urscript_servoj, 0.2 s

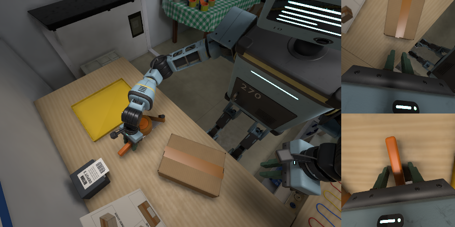R joints 71 41 -58 79 55 -71 22, 612 -311 23, 34 5 -94, 16 -99 0, 52. L joints 117 49 -71 126 -75 91 17, 376 147 325, 12 -25 -96, -90 -44 0, 18. Torso joints 465. Base. Camera 641 28 782, -35 -38 -85, -74 67 0
servoj([1.2465, 0.7231, -1.0113, 1.3850, 0.9576, -1.2394, 0.3924]) # right
rq_move(135) # right
servoj([2.0494, 0.8493, -1.2466, 2.2046, -1.3088, 1.5896, 0.2979]) # left
rq_move(212) # left
set_torso([0.465])
set_base([0.000, 0.000, 0.0000])

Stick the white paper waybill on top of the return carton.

servoj([1.2470, 0.7498, -1.0022, 1.4379, 0.9650, -1.2670, 0.4113]) # right
rq_move(116) # right
servoj([2.0156, 0.7968, -1.2792, 2.2220, -1.3722, 1.5538, 0.3504]) # left
set_base([0.000, 0.000, -0.0001])
